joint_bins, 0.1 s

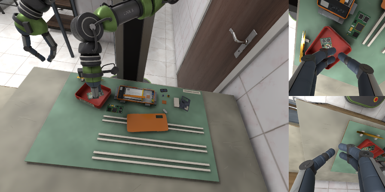R joints 8 -24 118 -32 -66 -105, 384 -302 980, 25 8 -97, -32 95 0, 8, tips 0 -13 145, 12 12 147, -12 12 147. L joints -43 14 72 -32 -67 -111, 481 -93 924, -5 -7 -100, 96 29 -7, 4, tips 0 11 145, 12 -10 146, -12 -10 147. Torso joints 827. Base. Camera 797 59 1388, -57 7 -82, -6 99 13

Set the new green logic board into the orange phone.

128 128 128 128 128 128 16 128 128 128 128 128 128 128 128 128 132 128 128 130 132 112 9 128 128 128 128 128 128 128 128 128 128 128 128 128
